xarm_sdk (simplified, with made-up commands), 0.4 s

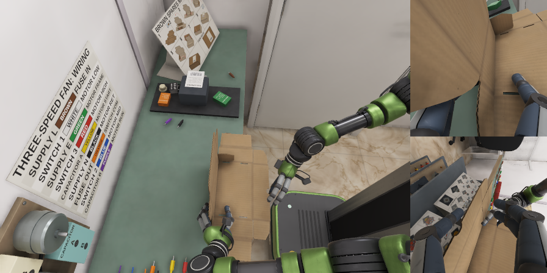R 388 35 883, 44 84 -34, 0 37 93, 53, tips 0 -35 145, 12 34 146, -12 34 146. L 597 95 907, 33 -86 -39, -87 -12 -47, 53, tips 0 68 144, 12 0 143, -12 -3 143. Base. Camera 559 306 1706, 9 -52 -85, -99 -12 -4
right.set_servo_cartesian([387.5, 34.6, 882.6, 109.9, 9.4, 155.9])
right.set_gripper_position(354)
right.move_thumb(0.0, -35.3, 145.4)
right.move_index(11.5, 34.3, 146.4)
right.move_middle(-11.5, 34.3, 146.4)
left.set_servo_cartesian([597.3, 94.8, 907.5, -129.6, -52.2, -126.1])
left.set_gripper_position(356)
left.move_thumb(0.0, 68.2, 143.8)
left.move_index(11.5, -0.5, 142.6)
left.move_middle(-11.5, -2.8, 143.2)
base.move(0.0, 0.0, 0.0)

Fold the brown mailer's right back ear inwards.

right.set_servo_cartesian([402.5, 37.4, 882.8, 110.1, 9.4, 156.0])
right.move_thumb(0.0, -35.4, 145.7)
right.move_index(11.5, 34.2, 146.7)
right.move_middle(-11.5, 34.2, 146.7)
left.set_servo_cartesian([592.5, 96.9, 891.1, -127.9, -48.3, -128.2])
left.set_gripper_position(471)
left.move_thumb(0.0, 87.6, 135.8)
left.move_index(11.5, 4.6, 139.6)
left.move_middle(-11.5, -3.3, 143.8)
base.move(0.1, 0.0, 0.0)
